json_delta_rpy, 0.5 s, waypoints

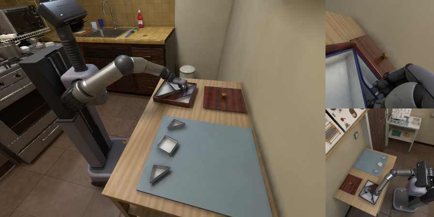R 622 100 27, 34 -9 -93, 90 -25 35, 2, tips 12 31 104, 20 47 105, 5 46 106, -9 36 47. Base. Camera 527 -706 577, -6 75 -66, 100 3 -5

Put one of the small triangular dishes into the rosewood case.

{"arm": {"position": {"x": 0.3, "y": -0.1, "z": -0.5}, "grip": 0.19, "thumb": {"thumb_x": 0.0, "thumb_y": -5.2, "thumb_z": 0.0}, "index": {"index_x": -0.1, "index_y": 5.6, "index_z": 0.1}, "middle": {"middle_x": 0.0, "middle_y": 8.0, "middle_z": -0.1}, "ring": {"ring_x": 0.0, "ring_y": -2.1, "ring_z": 5.8}}, "base": {"forward": 0.0, "left": -0.4, "turn_left": 0.0}}
